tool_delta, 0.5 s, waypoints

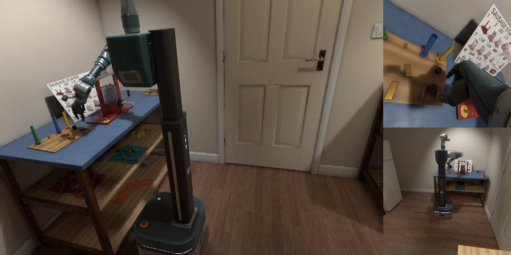R -717 503 1287, 0 100 0, -80 0 60, 29, tips 15 16 124, 15 77 125, 7 43 74, -10 40 66, -21 39 59. Base. Camera 1349, -3 43 90, 100 7 0

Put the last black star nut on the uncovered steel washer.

R511496519500500498499t500500500i500500500m499500500r500500500l500500500 B500500500
